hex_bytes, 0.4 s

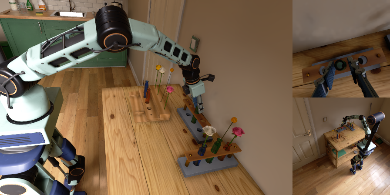R 319 507 657, 43 90 11, 26 -1 -97, 36. Base. Camera 1491, 5 58 81, 100 -9 0

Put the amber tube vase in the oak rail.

80180266B800800800BD6800800800
